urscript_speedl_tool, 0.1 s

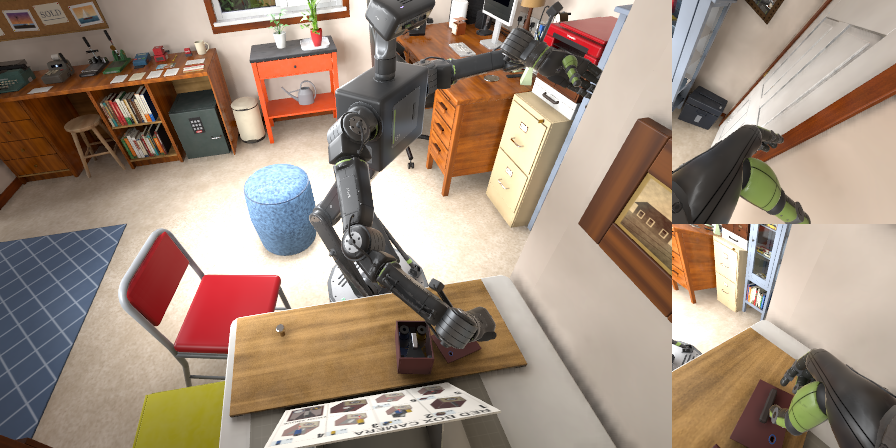R 268 839 455, -9 96 25, 94 0 35, 18, tips 15 24 124, 15 70 126, 7 44 74, -10 40 66, -21 39 60. L 599 387 834, 18 20 -96, -94 -26 -23, 96, tips 15 12 123, 21 -106 124, 4 -106 125, -13 -107 122, -28 -104 102. Base. Camera 939, -5 69 72, 100 8 0

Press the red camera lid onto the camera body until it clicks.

speedl(in_tool([-0.014, 0.001, 0.041, 0.00, 0.00, 0.00]), a=5) # right
rq_move(209) # right
set_thumb([0.000, 0.000, 0.000]) # right
set_index([0.000, 0.000, 0.000]) # right
set_middle([0.000, 0.000, 0.000]) # right
set_ring([0.000, 0.000, 0.000]) # right
set_little([0.000, 0.000, 0.000]) # right
speedl(in_tool([0.000, 0.000, 0.000, 0.00, 0.00, 0.00]), a=5) # left
rq_move(0) # left
set_thumb([0.000, 0.000, 0.000]) # left
set_index([0.000, 0.000, 0.000]) # left
set_middle([0.000, 0.000, 0.000]) # left
set_ring([0.000, 0.000, 0.000]) # left
set_little([0.000, 0.000, 0.000]) # left
set_base([0.000, 0.000, 0.00])
